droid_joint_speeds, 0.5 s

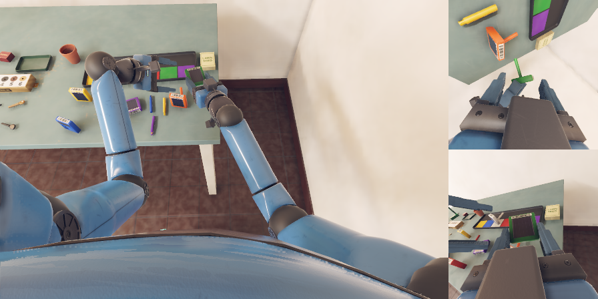R joints -35 19 83 4 -26 6, 640 179 132, 78 58 -24, 55 -82 -17, 59. L joints 21 19 104 43 -93 72, 619 262 159, 57 -51 -64, 75 1 66, 72. Torso joints 628. Camera 93 9 733, 45 7 -89, 15 -99 0

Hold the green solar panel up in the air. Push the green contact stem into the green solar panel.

[0.11, -0.11, 0.09, 0.86, -0.02, -1.47, 0.48, 0.03, 0.00, 0.06, 0.10, -0.16, -0.11, 0.23, 0.000]
